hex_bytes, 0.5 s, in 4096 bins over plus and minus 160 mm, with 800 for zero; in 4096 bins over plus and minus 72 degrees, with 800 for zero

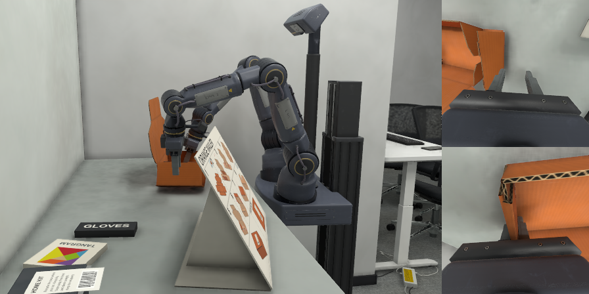R -150 395 1664, -34 94 0, -1 0 -100, 10. L -142 312 1274, 0 96 27, -1 27 -96, 44. Base. Camera 422, 0 19 98, 100 -1 0

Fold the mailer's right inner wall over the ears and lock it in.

803801809800800800EA48018329DB80B7F87F4998800800800
